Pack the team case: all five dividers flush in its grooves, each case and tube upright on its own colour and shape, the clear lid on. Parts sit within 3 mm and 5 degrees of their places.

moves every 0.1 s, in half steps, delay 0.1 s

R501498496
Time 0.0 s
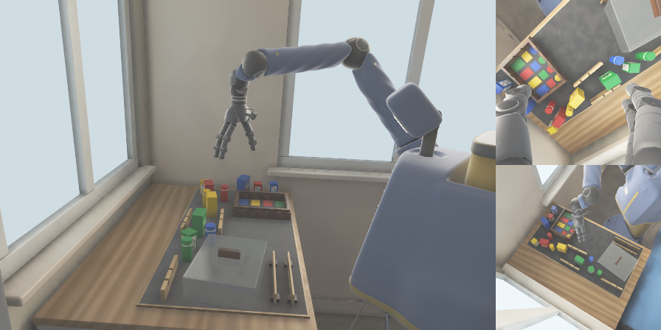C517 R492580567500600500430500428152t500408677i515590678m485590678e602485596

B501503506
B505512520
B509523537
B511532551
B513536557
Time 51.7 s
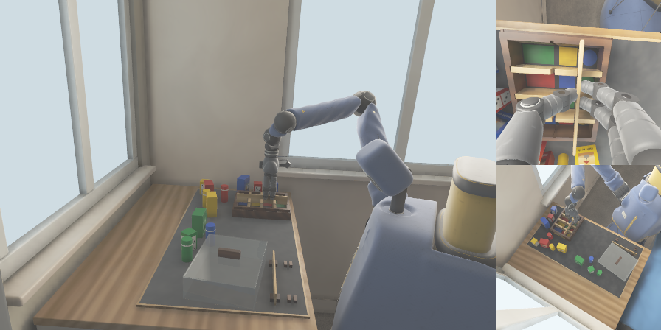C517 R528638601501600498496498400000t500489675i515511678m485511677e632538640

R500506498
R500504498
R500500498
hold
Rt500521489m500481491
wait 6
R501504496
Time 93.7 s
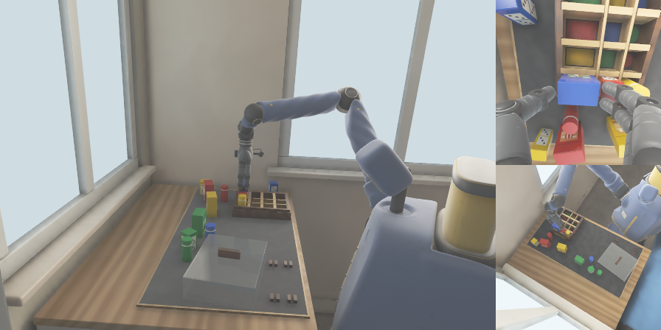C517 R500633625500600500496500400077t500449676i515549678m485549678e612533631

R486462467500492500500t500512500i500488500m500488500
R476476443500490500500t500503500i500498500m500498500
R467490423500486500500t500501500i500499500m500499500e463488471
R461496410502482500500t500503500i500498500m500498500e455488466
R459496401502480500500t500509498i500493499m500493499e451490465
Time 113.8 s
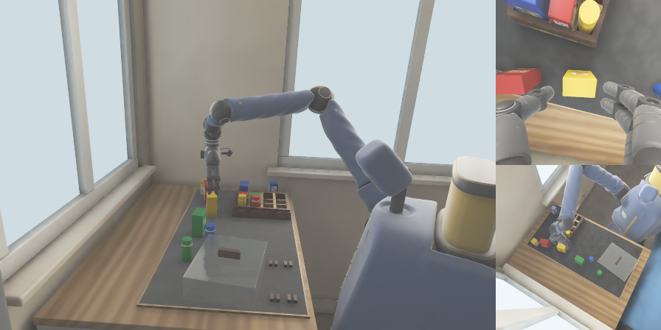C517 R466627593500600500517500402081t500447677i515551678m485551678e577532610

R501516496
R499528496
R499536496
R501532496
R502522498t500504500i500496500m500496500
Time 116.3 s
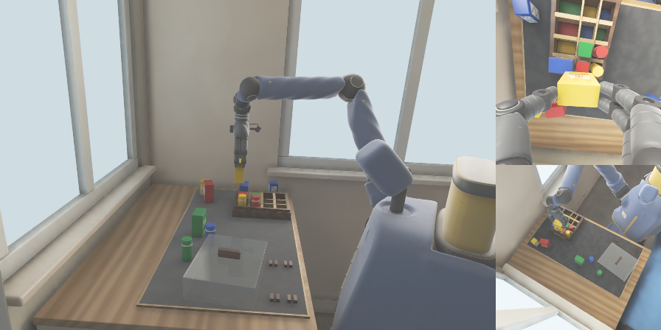C517 R497602613499600500503500400065t500456676i515543678m485543678e608519611

R583504549500508498500e569510535
R564526538500506498500e552520540
R542548524502504498500e533528544
R522568512e514532547
R508574503500502498500e502534545
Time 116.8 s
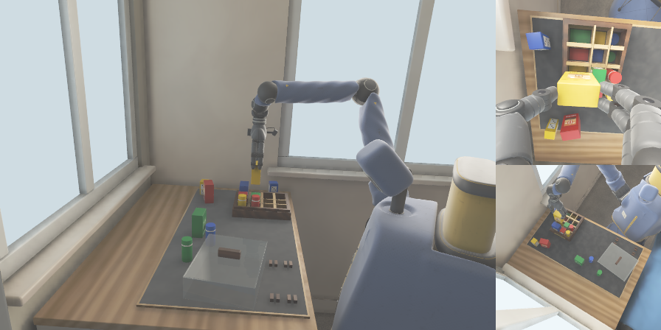C517 R514610624500600500497500400065t500456676i515543678m485543678e626523622

R502558498e498528534
R501534496
R501510496
hold
hold
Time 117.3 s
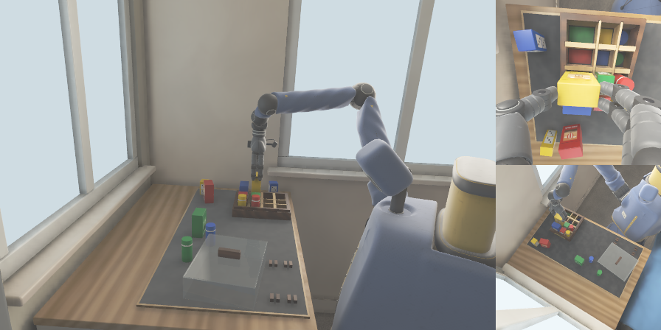C517 R514622625500600500496500400065t500456676i515543678m485543678e626528629

hold
hold
R501496496
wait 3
R501500496
R501506496
R500510498
R500512498
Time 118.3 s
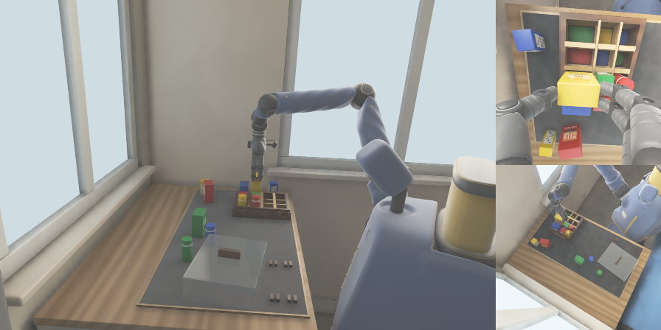C517 R514623624500600500496500400065t500456676i515543678m485543678e626529630

R501518496
R501528496
R500534498
R502532498e497516516
R502524498e500512512
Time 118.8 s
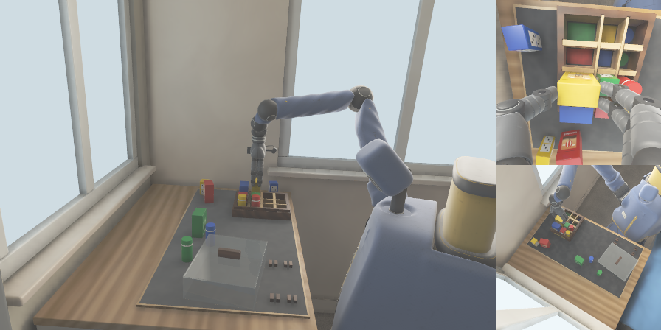C517 R514630624500600500496500400065t500456676i515543678m485543678e625532633

R500516498
R501506496
hold
hold
R500498498
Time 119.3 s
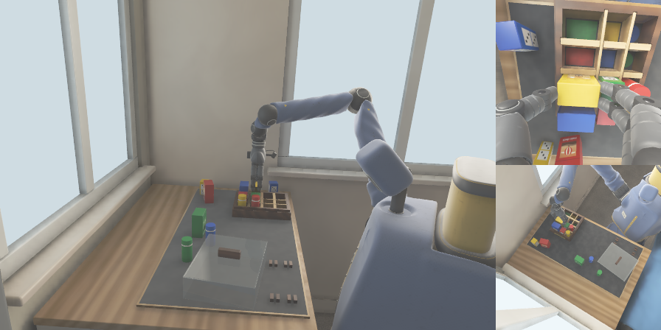C517 R515634624500600500496500400065t500456676i515543678m485543678e625534635

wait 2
Rt500507499i500494499m500494499
Rt500501500i500499500m500499500
Rt500498500i500502500m500502500
Rt500497500i500503500m500503500
Rt500496500i500504500m500504500
Rt500495500i500505500m500505500
hold
Rt500498500i500502500m500502500
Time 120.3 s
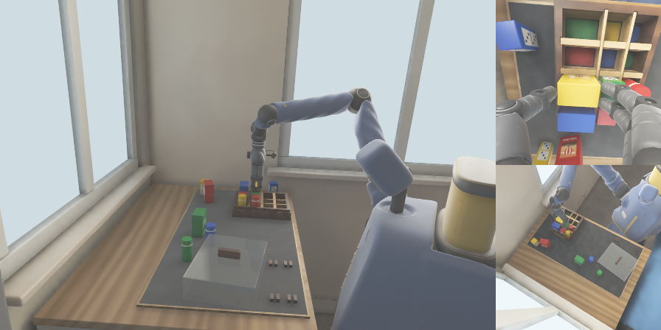C517 R514635624500600500496500400074t500451676i515547678m485547678e625534635

R500492498
R500482498
R501466496
R501450496
R500448498
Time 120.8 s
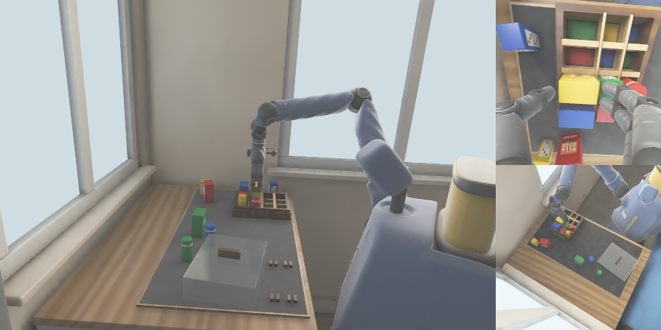C517 R515631624500600500496500400078t500449676i515549678m485549678e626533634

R502460498e503484482
R500476498
hold
hold
hold
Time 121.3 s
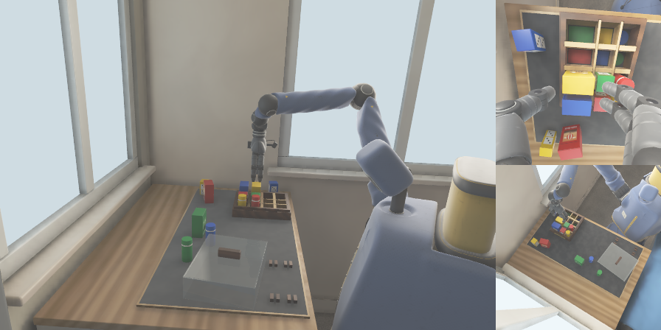C517 R514623624500600500496500400078t500449676i515549678m485549678e626529630

B500500495
B500500481
B500500466
B500500459
B500500464
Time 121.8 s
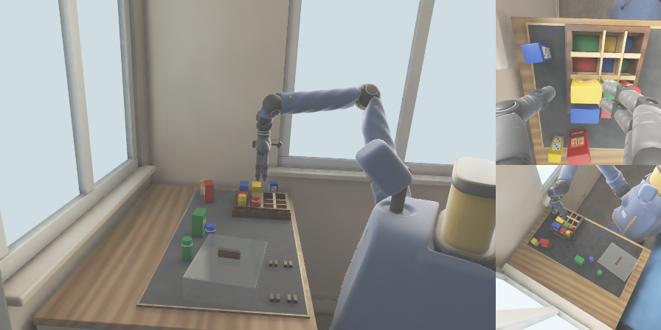C517 R523623630500600500490500400078t500449676i515549678m485549678e635529629

B500500479
hold
hold
hold
hold
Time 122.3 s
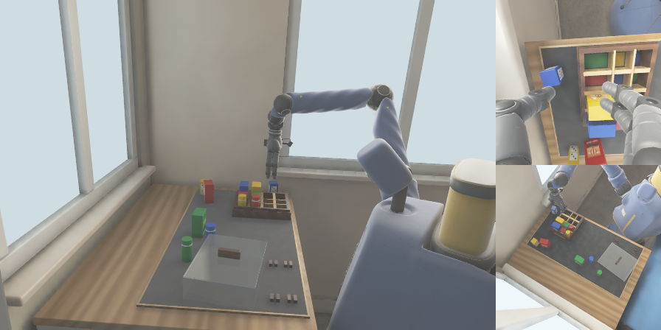C517 R533623637500600500483500401078t500449676i515549678m485549678e645529629

R503496507500512500500t500506500i500494500m500494500
R505498517500528500500t500503500i500499500m500499500
R506500523500548500500t500505500i500497500m500497500
R508502524500564500500t500503500i500497500m500497500e503518519
R508506522500570500500t500505500i500495500m500495500e503518519
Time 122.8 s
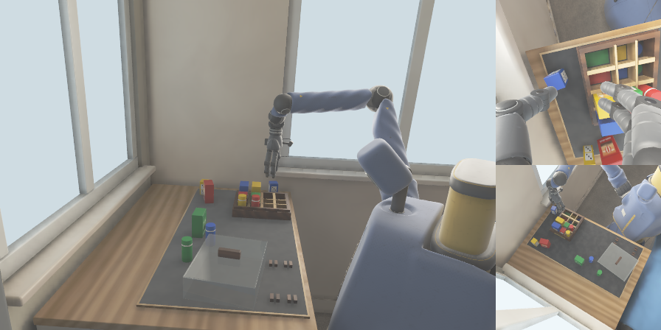C517 R534623641500600500463500407071t500453676i515547678m485547678e646531631

R509508520502572500500t500505500i500495500m500495500
R506512523502570500500t500505500i500495500m500495500
R505518527500568500500t500504500i500495500m500495500e499526526
R505528531500568500500t500504499m500496499e498524524
R505532531500564500500t500510498i500492498m500492498e498510510
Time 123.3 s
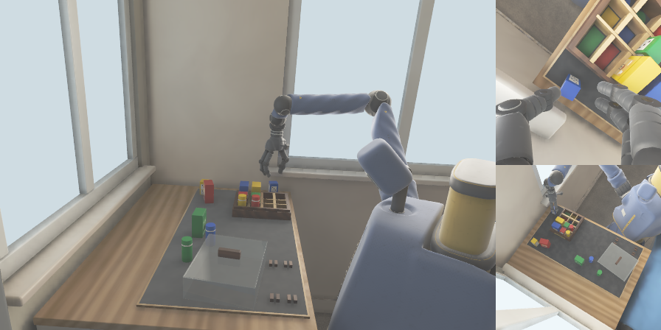C517 R536627648500600500413500451058t500459677i515540678m485540678e647537637

R504530523500550500500t500502500i500498500m500498500e499506504
R502522511502532500500t500498501m500500501
R502510502502516500500i500502501
hold
R501498496t500499500
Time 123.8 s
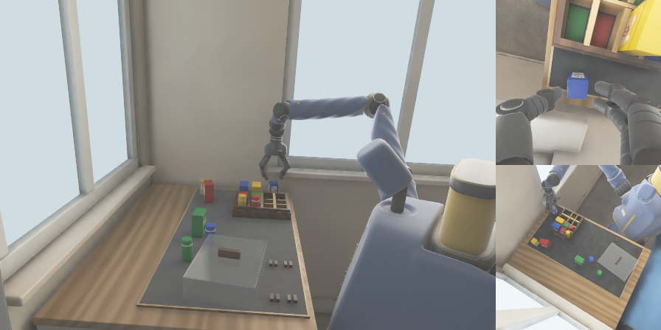C517 R537634654500600500401500489053t500462677i515537678m485537678e647539639

hold
hold
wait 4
R504506501
R506514503
R504526501500498500500
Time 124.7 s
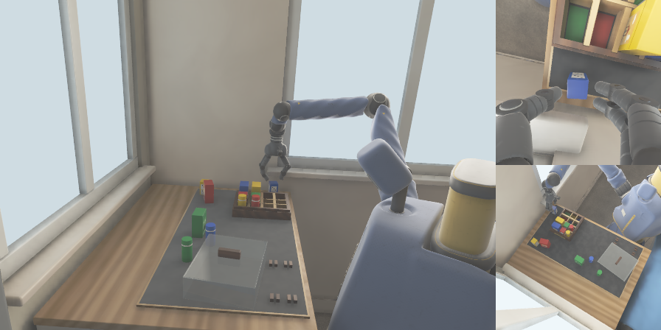C517 R537635654500600500401500489054t500461677i515537678m485537678e647539639

R502534498
R500530498
R500520498t500504500i500496500m500495500
R501510496t500505500i500495500m500494500e499504506
Rt500505500i500495500
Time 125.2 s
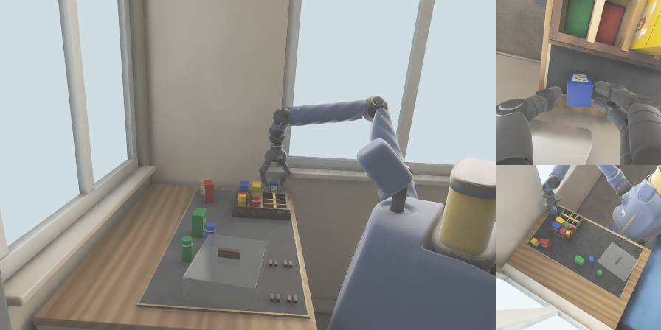C517 R538643655500600500401500488053t500461677i515537678m485537678e648544643

Rt500505500i500495500m500494500
Rt500505500i500495500m500494500
Rt500505500i500495500m500494500
Rt500500499i500499500m500499500
R500494498t500504499i500497499m500496499
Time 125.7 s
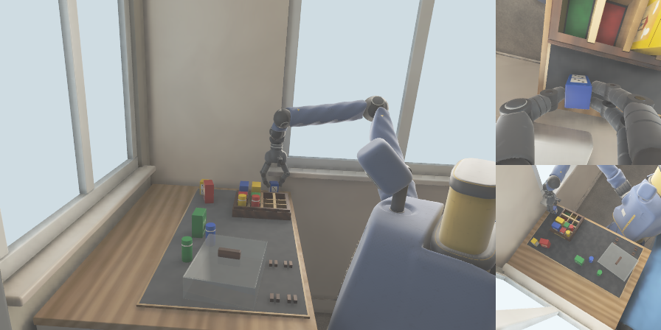C517 R538644655500600500401500488039t500468677i515530678m485529679e648543643

R500486498t500509497i500494498m500493497
R501472496500496500500t500513497i500491498m500490497
R498452487500484500500i500492498
R496436475500468500500t500512497i500491498e497468471
R492438452500452500500e495462462
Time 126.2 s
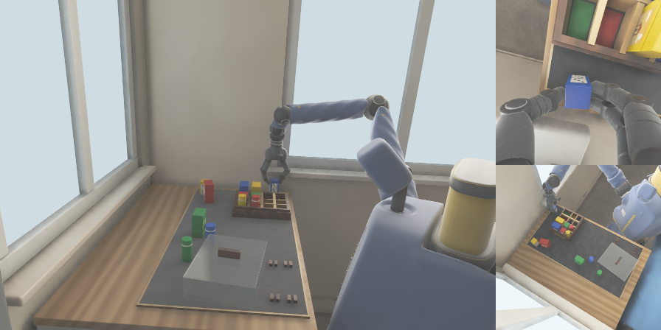C517 R538638654500600500401500483037t500469676i515529678m485528678e648541641

R487450435500442500500e492466464
R485466426500436500500e491472470
R485480424500432500500e490476476
R486488422500430500500e489480480
R486494422500430500500e489482482
